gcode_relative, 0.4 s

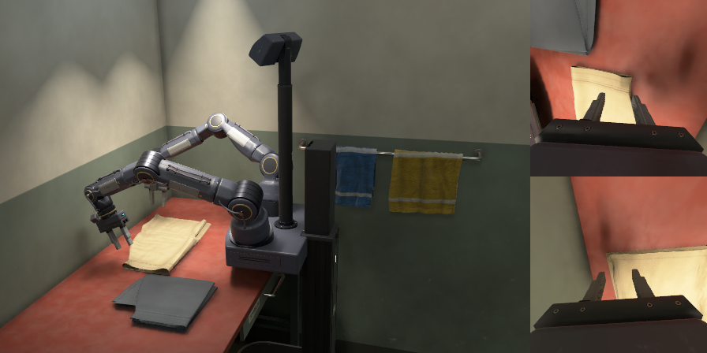R 632 -220 911, 7 0 -100, -100 0 -7, 48. L 554 206 914, -40 0 -92, 92 0 -40, 48. Base. Camera -479 1758 1768, 27 -91 -32, -96 -28 -2

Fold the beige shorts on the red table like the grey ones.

T1 G91 G1 X-7.6 Y1.9 Z8.9 A0.0 B-1.1 C0.0 S50.9
T2 G91 G1 X0.2 Y-2.9 Z8.1 A-0.1 B-2.7 C0.0 S51.2
